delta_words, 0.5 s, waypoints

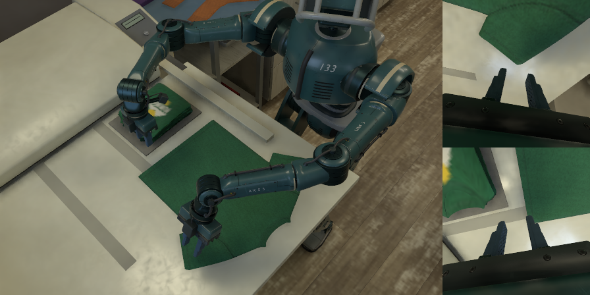R -283 1021 798, -2 100 0, 70 1 -71, 35. L -127 1062 459, -29 92 -28, 71 1 -70, 35. Base. Camera 2040, -4 80 59, 100 5 0

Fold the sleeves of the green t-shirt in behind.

R left 5 down 72 near 69 tipnear 1 tipleft 1 L left 4 down 25 near 3 tipaway 0
